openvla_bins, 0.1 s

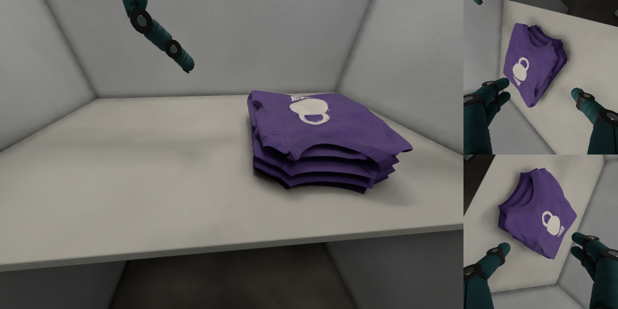R 313 -141 164, -41 31 86, -49 -87 8, 92, tips 0 -55 146, 12 54 147, -12 54 147. L -21 -156 180, 58 44 69, -70 69 15, 93, tips 0 56 146, 12 -55 147, -12 -55 147. Base. Head 10 38. Camera 246, 0 -79 -62

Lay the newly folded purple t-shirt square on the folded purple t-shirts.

127 127 125 127 129 130 204 128 124 128 128 131 128 128 132 128 127 127 125 128 128 127 204 128 130 127 128 125 127 128 125 127 128 128 128 128 128
